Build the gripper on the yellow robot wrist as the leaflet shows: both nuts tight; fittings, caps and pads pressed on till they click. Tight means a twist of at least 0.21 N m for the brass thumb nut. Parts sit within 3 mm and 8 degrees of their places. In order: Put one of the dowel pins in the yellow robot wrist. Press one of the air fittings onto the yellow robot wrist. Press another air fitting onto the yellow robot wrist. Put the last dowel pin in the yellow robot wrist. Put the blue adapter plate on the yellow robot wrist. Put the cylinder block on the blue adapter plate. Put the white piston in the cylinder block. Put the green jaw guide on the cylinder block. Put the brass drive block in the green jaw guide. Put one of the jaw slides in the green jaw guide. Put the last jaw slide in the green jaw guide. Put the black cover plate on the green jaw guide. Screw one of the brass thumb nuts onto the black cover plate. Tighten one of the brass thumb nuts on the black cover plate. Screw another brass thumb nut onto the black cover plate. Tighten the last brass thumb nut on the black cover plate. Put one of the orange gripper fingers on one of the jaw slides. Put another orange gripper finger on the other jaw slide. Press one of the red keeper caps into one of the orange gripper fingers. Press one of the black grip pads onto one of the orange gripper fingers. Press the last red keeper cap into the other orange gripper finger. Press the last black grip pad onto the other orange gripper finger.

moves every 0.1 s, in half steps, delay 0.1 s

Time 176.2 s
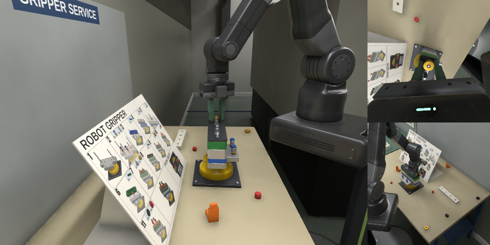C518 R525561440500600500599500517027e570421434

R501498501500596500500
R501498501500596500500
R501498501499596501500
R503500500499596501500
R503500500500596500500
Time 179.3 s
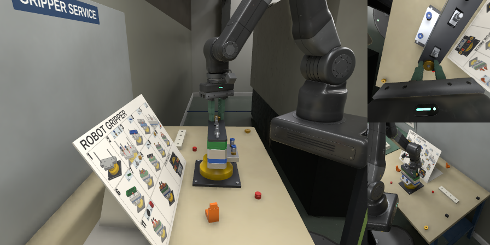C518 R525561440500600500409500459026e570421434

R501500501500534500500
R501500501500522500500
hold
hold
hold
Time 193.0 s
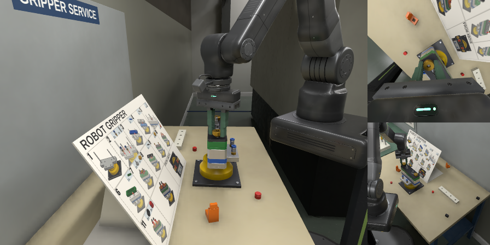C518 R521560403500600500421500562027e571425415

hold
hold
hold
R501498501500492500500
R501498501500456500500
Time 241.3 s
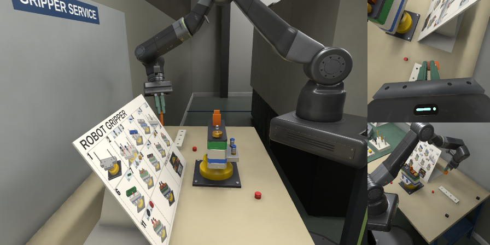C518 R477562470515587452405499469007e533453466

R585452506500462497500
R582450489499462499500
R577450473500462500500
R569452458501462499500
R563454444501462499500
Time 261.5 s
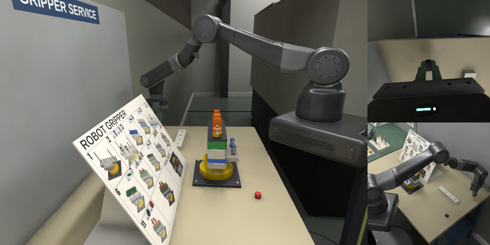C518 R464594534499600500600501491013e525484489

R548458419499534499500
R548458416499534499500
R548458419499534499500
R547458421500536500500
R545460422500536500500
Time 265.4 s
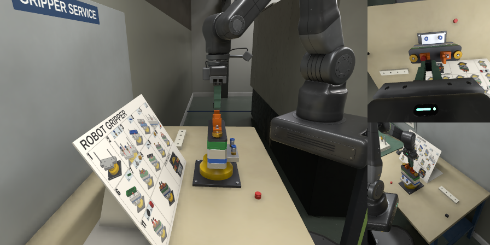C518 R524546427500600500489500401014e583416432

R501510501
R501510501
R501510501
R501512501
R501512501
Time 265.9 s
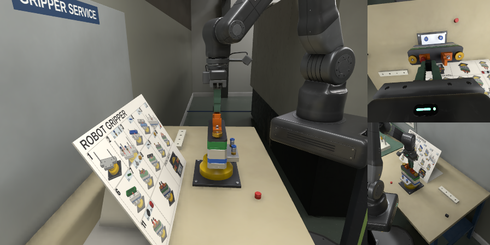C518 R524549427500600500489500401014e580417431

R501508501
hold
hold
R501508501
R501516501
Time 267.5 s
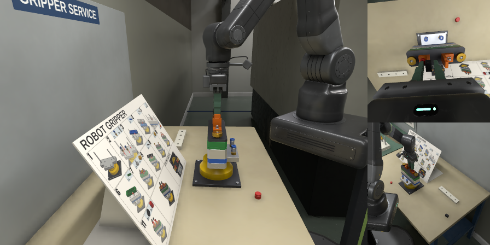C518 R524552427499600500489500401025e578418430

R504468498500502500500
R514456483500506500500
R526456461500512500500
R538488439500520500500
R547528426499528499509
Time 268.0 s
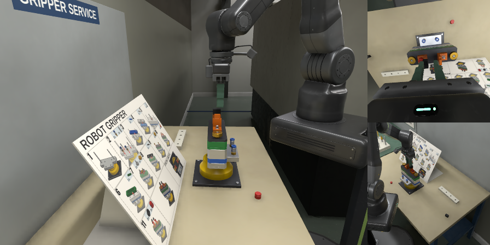C518 R527543423499600500484500401025e587415432

R548552425499534499500
R546560428500538500500
R543566433499538499500
R539572441497536500500
R535578448499536501500
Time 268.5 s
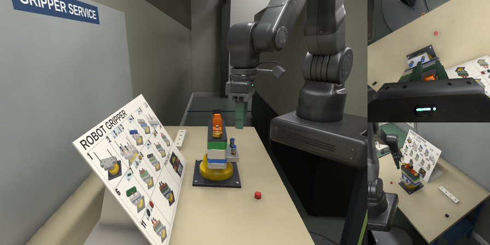C518 R539556402500600501453501412034e584418418

R534584452499538499500
R528592461499538499500
R522598468499534501500
R515598478499530501500
R511592488497524500500
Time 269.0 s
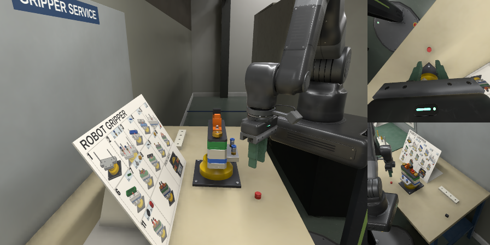C518 R547581390500600501426501433034e573433394

R507574496497514500500
R503550500
R501524501
hold
hold
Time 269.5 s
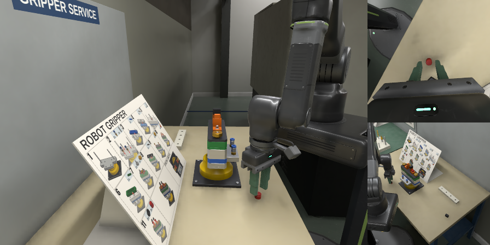C518 R549598388500600500418500442034e565448381

hold
hold
R499498501
hold
hold
R500500503
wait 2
R500508503
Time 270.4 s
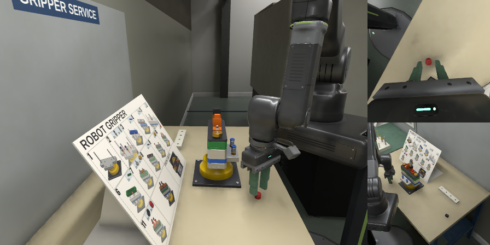C518 R548598388500600500419500442034e564448382

R502518504
R500524503
R501522501
R501512501
hold
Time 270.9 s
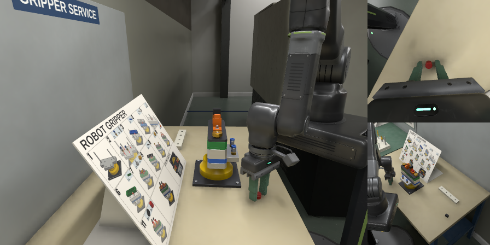C518 R549603388500600500419500442034e562453379

hold
R500500503500500500466
hold
hold
hold
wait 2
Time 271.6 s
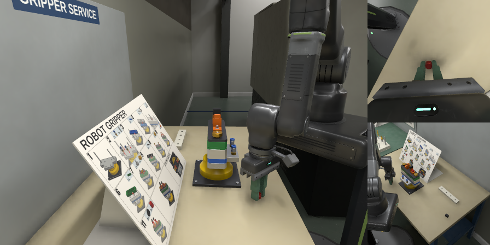C518 R548603388500600500419500442017e562453378

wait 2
R500484503
R500464503
R499442504500506500500
R497426506500512500500
R490412510500520500500
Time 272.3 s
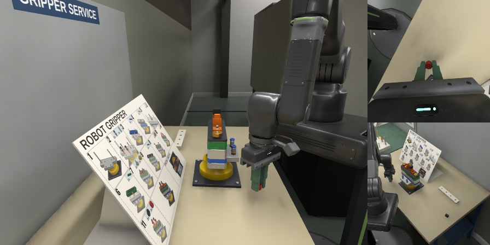C518 R548594388500600500417500444017e565446383

R486406515500528500500
R480408522500532500500
R475412526500534500500
R467418532500534500500
R460424537501534499500
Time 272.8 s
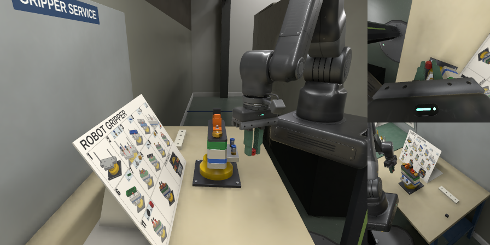C518 R543568393500600499405499470017e577426404

R453432544501534499500
R448438550500534500500
R444440554501532501500
R444446554501530501500
R452474546500524500500
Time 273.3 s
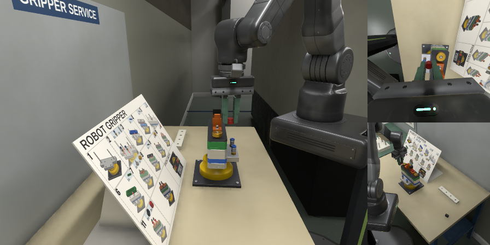C518 R529550406500600500400500502017e582418421

R464504535500516500500
R481524518
R495530506
R501520501501500501500
hold
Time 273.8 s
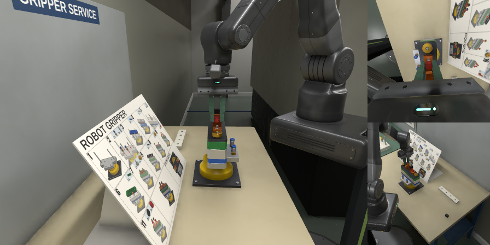C518 R522553412500600500401500512017e577420423

hold
hold
R501500501
R501504501
R501510501
R501512501
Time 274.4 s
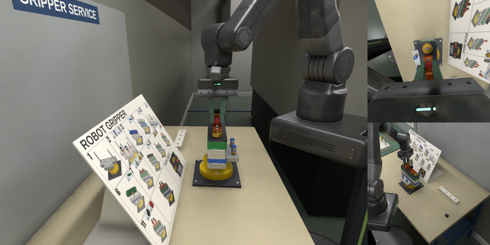C518 R522554412500600500401500512017e576421422

R501510501
R503510503
R503510503
R501510501
hold
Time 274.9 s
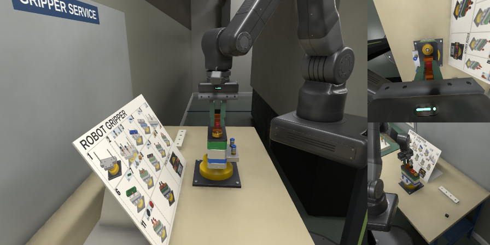C518 R522557412500600500401500512017e574422421

hold
hold
R501506501
R501514501
R501520501
R501524501
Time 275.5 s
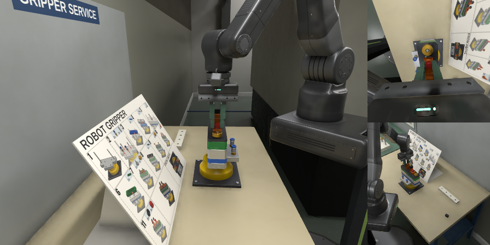C518 R522558412500600500401500512017e573422421

R501524501
hold
hold
R501512501
R501504501500500500511
R501502501
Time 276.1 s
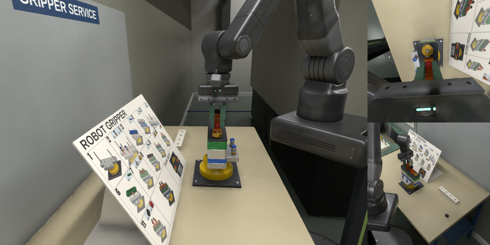C518 R522558412500600500401500512017e572423421

hold
hold
R503498503
R503482503
R502466504
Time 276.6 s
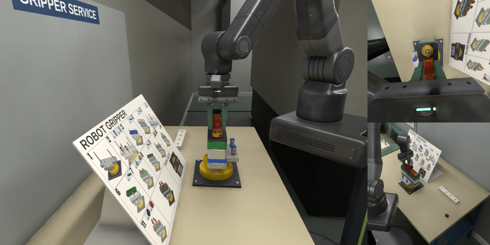C518 R522558412500600500401500512028e573422421

R500444511
R502430527500498500500
R506440558
R509462585500496500503
R509490599
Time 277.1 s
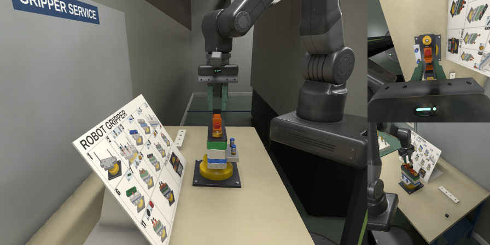C518 R523544418499600500401499511028e584416429

R509512602501496499500
R511526600501494499500
R511532600500494500500
R509536599500494500500
R509540599
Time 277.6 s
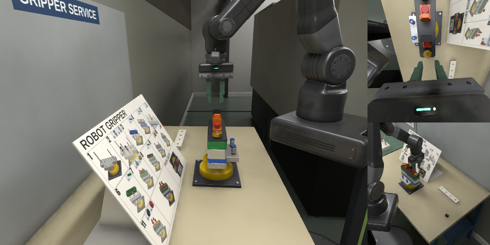C518 R525547446500600499400500506031e582416439

R509540599503496500500
R512538599503494500500
R510538597501494501500
R509538599501494501500
R509540599501494501500
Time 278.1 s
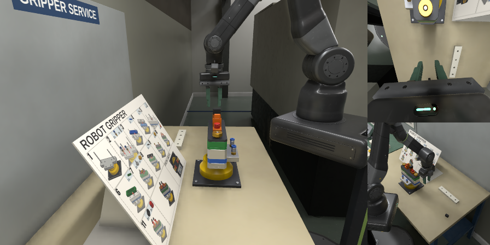C518 R527558472500600499400500502031e571420451

R510540597503494500500
R510540597503494500500
R509542596500494500500
R509546593500496500500
R509552590503496500500
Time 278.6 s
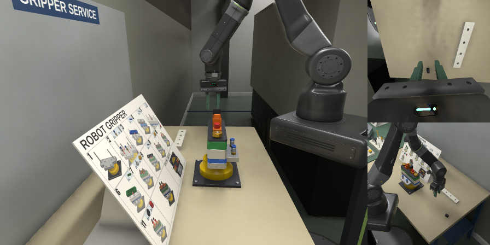C518 R530569499500600499400500496031e561429469

R510560583503494500500
R508568576
R508576562501496501500
R506578544
R504564525
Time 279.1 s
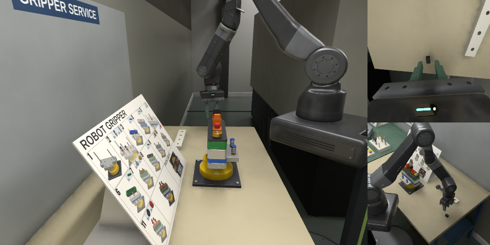C518 R532586521500600499400500492031e552444489

R502546510
R503522500
hold
R501498499
hold
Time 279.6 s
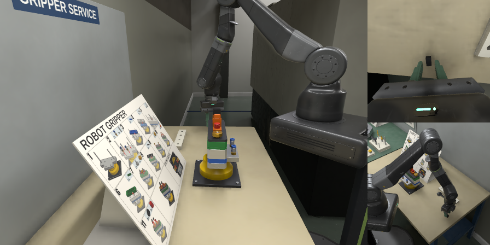C518 R532597525500600500400500492031e547452494

hold
hold
hold
R503498497
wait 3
R503510500
R503522500
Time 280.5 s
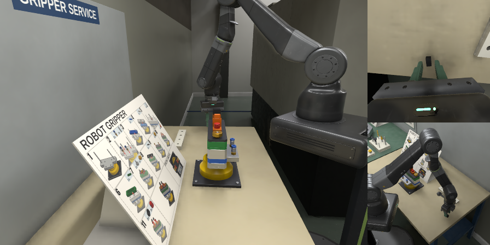C518 R532597524500600500400500492031e547452494

R501526499
R501524499
R501514499
hold
hold
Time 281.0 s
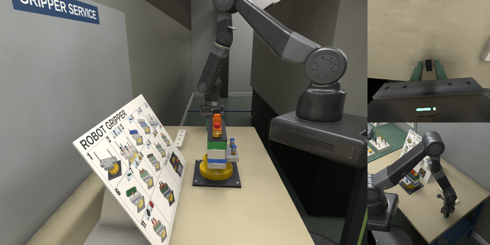C518 R532603524500600500400500492031e544457496

R503498500500500500469
hold
hold
hold
hold
hold
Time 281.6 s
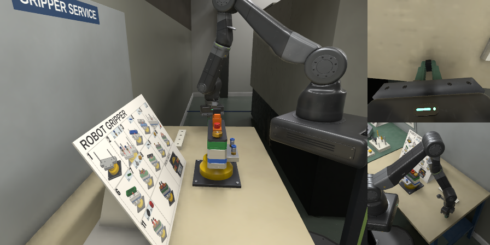C518 R532603524500600500400500492013e544457496

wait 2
R501482499
R500462497500498500500
R500438486500492500500
R500422473500486500500
R498414455500480500500
R496418439500474500500
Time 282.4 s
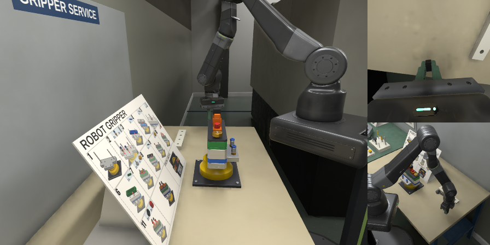C518 R532591521500600500401500486013e550446490

R496426425499468499500
R496434417499466499500
R493444411500466500500
R494450407500466500500
R494454404499466501500
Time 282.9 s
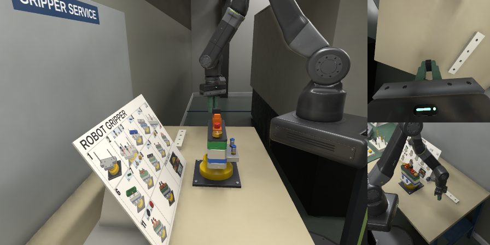C518 R530571501500600501410501457013e559430470

R494458404497464500500
R494460404499464499500
R494460404500464500500
R494458404499464501500
R494458404497462500500
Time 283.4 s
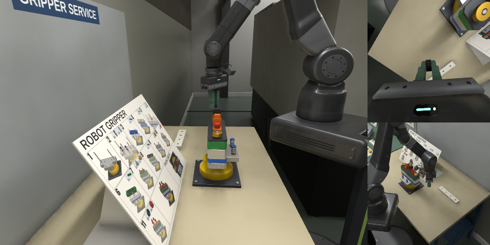C518 R528559474500600501429501429013e570421451

R494460404499464499500
R492460403499464499500
R492458403497464500500
R492460403497466500500
R491462401499468501500
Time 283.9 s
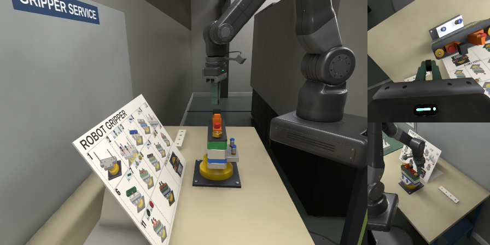C518 R526548447500600501458501409013e582416439

R489468400499470501500
R492482403499472499500
R493500411499476499500
R494518439497484500500
R496530469
